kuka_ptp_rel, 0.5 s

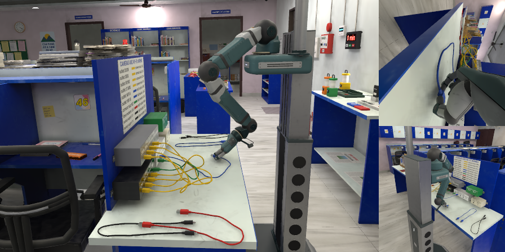R joints -25 114 110 -102 -61, 302 87 10, 69 -26 -67, 35 94 0, 3, tips 17 33 107, 21 58 108, 6 44 65. Torso joints 929. Base. Camera 304 1572 546, 8 -97 -24, -100 -8 -3

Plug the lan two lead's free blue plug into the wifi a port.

PTP_REL {A1 0.11, A2 -4.41, A3 6.97, A4 -2.55, A5 -0.05}
GRIP(0.0)
SET_thumb({thumb_x -1.6, thumb_y -7.0, thumb_z 4.5})
SET_index({index_x -1.3, index_y 7.1, index_z 5.6})
SET_middle({middle_x 0.0, middle_y 1.0, middle_z -1.4})
